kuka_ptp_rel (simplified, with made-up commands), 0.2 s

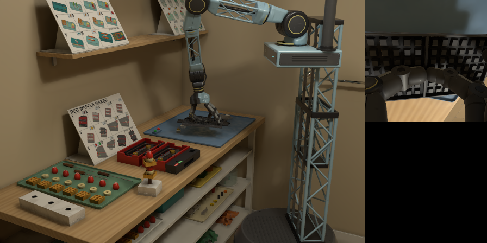R joints -9 72 -29 116 84 28 101, 495 -157 97, -14 2 -99, -98 16 14, 0, tips 0 -11 159, 30 95 176, 0 8 162, -30 94 177. Torso joints 842. Camera 612 2224 825, 0 -96 -29, -100 0 0

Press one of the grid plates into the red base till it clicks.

PTP_REL {A1 -5.73, A2 -0.38, A3 0.26, A4 -1.22, A5 -3.14, A6 -0.51, A7 0.59}
GRIP(0.1)
